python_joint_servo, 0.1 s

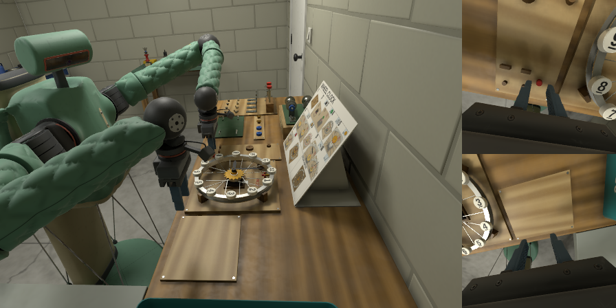R joints 111 76 -92 125 -76 101 -131, 572 -411 144, 0 0 -100, 1 -100 0, 45. L joints 113 36 -107 128 102 -76 89, 563 48 36, 0 0 -100, 2 -100 0, 31. Torso joints 509. Base. Camera 779 -947 559, -13 87 -48, 99 10 -8
right.servo_j([1.931, 1.334, -1.608, 2.185, -1.322, 1.770, -2.280])
right.gripper.move(0.045)
left.servo_j([1.973, 0.633, -1.875, 2.233, 1.783, -1.334, 1.546])
left.gripper.move(0.031)
torso.move(0.509)
base.move(0.000, 0.000, 0.000)

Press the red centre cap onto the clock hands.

right.servo_j([1.932, 1.334, -1.608, 2.184, -1.321, 1.772, -2.280])
left.servo_j([1.967, 0.628, -1.897, 2.235, 1.764, -1.314, 1.551])
torso.move(0.508)
